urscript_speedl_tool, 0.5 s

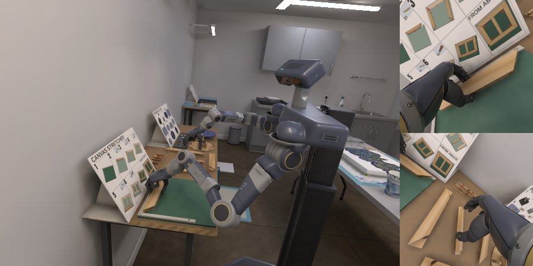R 3 484 1216, 1 100 0, -100 1 7, 65, tips 15 6 124, 24 86 125, 6 87 125, -10 40 66, -22 39 59. L -154 597 891, -9 100 1, 99 9 -6, 34, tips 15 -20 124, 23 -69 125, 7 -69 125, -11 -43 56, -22 -41 51. Base. Camera 626, 3 31 95, 100 -9 0

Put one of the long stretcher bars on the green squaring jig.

speedl(in_tool([0.036, 0.013, 0.028, -0.02, 0.00, -0.76]), a=5) # right
rq_move(81) # right
set_thumb([0.000, 0.000, 0.000]) # right
set_index([0.000, 0.000, 0.000]) # right
set_middle([0.000, 0.000, 0.000]) # right
set_ring([0.000, 0.000, 0.000]) # right
set_little([0.000, 0.000, 0.000]) # right
speedl(in_tool([0.000, -0.002, -0.009, 0.00, 0.00, 0.00]), a=5) # left
rq_move(147) # left
set_thumb([0.000, 0.058, 0.013]) # left
set_index([0.003, -0.033, 0.006]) # left
set_middle([0.000, -0.030, 0.008]) # left
set_ring([0.000, 0.000, 0.000]) # left
set_little([0.000, 0.000, 0.000]) # left
set_base([0.000, 0.000, 0.000])
